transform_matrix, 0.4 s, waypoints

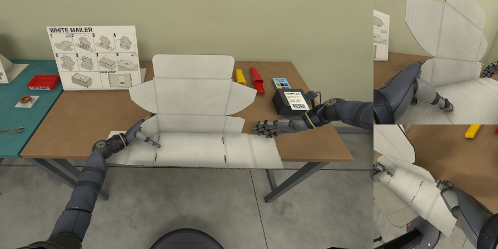R 466 -308 873, -60 63 -50, 78 31 -54, 29, tips 55 104 75, 27 143 96, 4 153 102, -19 144 98, -40 121 88. L 544 116 829, 10 -87 -48, -90 13 -42, 96, tips 27 12 123, 21 -107 124, 4 -106 125, -12 -107 122, -28 -105 102. Base. Head 0 52. Camera 123 -1 1419, 62 0 -79, 0 -100 0
right matrix: 0.182 0.779 -0.599 0.466 0.714 0.314 0.625 -0.308 0.676 -0.542 -0.500 0.873; gripper: 0.029; thumb: 0.055 0.104 0.075; index: 0.027 0.143 0.096; middle: 0.004 0.153 0.102; ring: -0.019 0.144 0.098; little: -0.040 0.121 0.088
left matrix: -0.424 -0.901 0.096 0.544 -0.469 0.128 -0.874 0.116 0.775 -0.415 -0.476 0.829; gripper: 0.096; thumb: 0.027 0.012 0.123; index: 0.021 -0.107 0.124; middle: 0.004 -0.106 0.125; ring: -0.012 -0.107 0.122; little: -0.028 -0.105 0.102
base: 0.000 0.000 0.000
head: 0.000 0.908

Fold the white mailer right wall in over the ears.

right matrix: 0.144 0.755 -0.639 0.405 0.658 0.410 0.632 -0.315 0.739 -0.511 -0.438 0.905; gripper: 0.030; thumb: 0.056 0.104 0.075; index: 0.027 0.143 0.097; ring: -0.020 0.144 0.099; little: -0.040 0.123 0.085
left matrix: -0.450 -0.886 0.109 0.542 -0.483 0.139 -0.865 0.116 0.751 -0.442 -0.490 0.814; thumb: -0.005 0.022 0.115; index: 0.022 -0.111 0.122; middle: 0.004 -0.107 0.125; ring: -0.012 -0.107 0.121
head: 0.003 0.905
